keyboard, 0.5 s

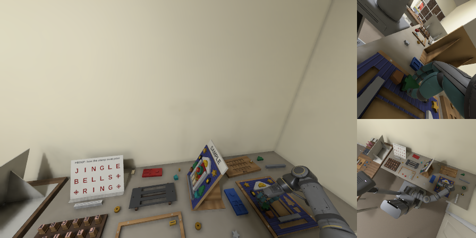R 417 603 373, -10 99 5, -100 -10 0, 21, tips 12 23 104, 20 57 105, 5 56 105. Base. Camera 643, 0 39 92, 100 0 0

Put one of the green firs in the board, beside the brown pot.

> a1 f6 w2 k1 e2 x14
